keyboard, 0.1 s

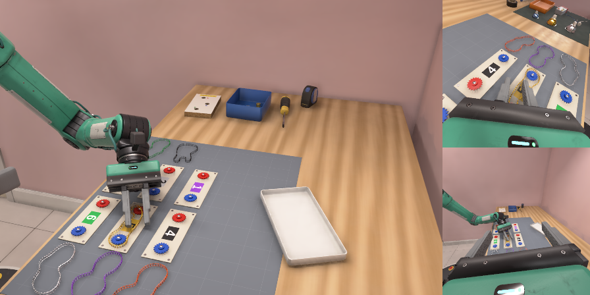R -261 228 342, 42 12 90, 90 -21 -39, 110. L -169 529 641, 16 58 -80, -98 0 -20, 26. Camera 546, 0 49 87, 100 -1 0

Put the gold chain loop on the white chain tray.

L> r1 x26
